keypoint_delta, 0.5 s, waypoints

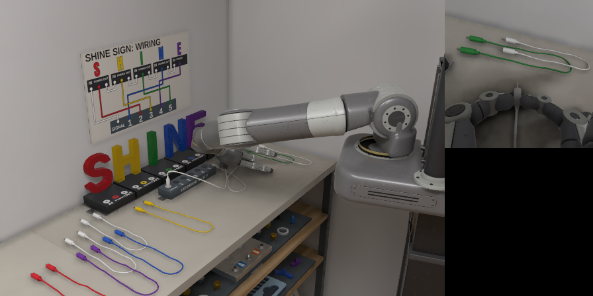R 89 792 1717, 55 57 61, 81 -17 -57, 8, tips 0 -19 158, 30 124 157, 0 11 160, -30 119 162. Base. Camera 804, 0 40 92, 100 1 0

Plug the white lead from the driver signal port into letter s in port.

R500502500507499496495501504t500523485i500493506m500466473r500498502 B500500500
